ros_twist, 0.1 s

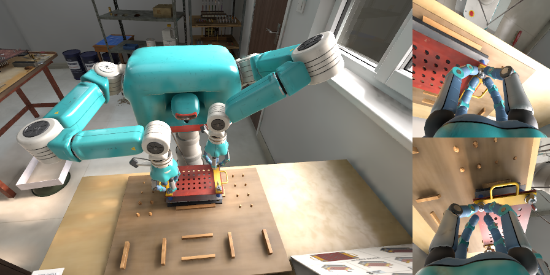R 393 -78 127, -1 0 -100, -54 84 0, 18, tips 0 -16 123, 15 0 123, 0 16 123, -15 0 123. L 302 96 112, -1 0 -100, -94 34 1, 17, tips 0 15 123, 15 0 123, 0 -15 124, -16 0 123. Base. Camera 767 -1 671, -73 10 -67, 12 99 1

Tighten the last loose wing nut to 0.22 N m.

right_twist: {linear: {x: -0.005, y: -0.003, z: -0.001}, angular: {x: -0.01, y: 0.00, z: 2.11}}
right_gripper: {position: 0.017}
right_thumb: {thumb_x: 0.000, thumb_y: 0.000, thumb_z: 0.000}
right_index: {index_x: 0.000, index_y: 0.000, index_z: 0.000}
right_middle: {middle_x: 0.000, middle_y: 0.000, middle_z: 0.000}
right_ring: {ring_x: 0.000, ring_y: 0.000, ring_z: 0.000}
left_twist: {linear: {x: -0.002, y: 0.004, z: -0.001}, angular: {x: 0.01, y: -0.04, z: -1.87}}
left_gripper: {position: 0.017}
left_thumb: {thumb_x: 0.000, thumb_y: 0.000, thumb_z: 0.000}
left_index: {index_x: 0.000, index_y: 0.000, index_z: 0.000}
left_middle: {middle_x: 0.000, middle_y: 0.000, middle_z: 0.000}
left_ring: {ring_x: 0.000, ring_y: 0.000, ring_z: 0.000}
cmd_vel: {linear: {x: 0.000, y: 0.000}, angular: {z: 0.00}}
